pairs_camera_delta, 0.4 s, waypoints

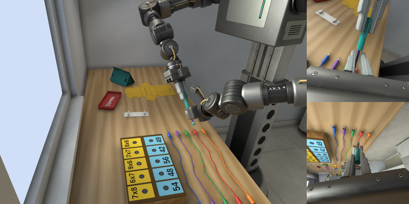R 132 -26 912, 31 95 -5, 78 -22 58, 13. L 155 42 905, -29 14 95, 90 -29 32, 13. Base. Camera 1323, 3 -88 -48

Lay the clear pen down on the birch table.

R: position x=+0 y=+1 z=+0 rotation rx=-0.5 ry=-0.7 rz=-0.2 grip=-13 | L: position x=+2 y=+3 z=-1 rotation rx=+0.0 ry=+0.0 rz=+0.0 grip=-13 | base forward=+0 left=+0 turn_left=+0.0
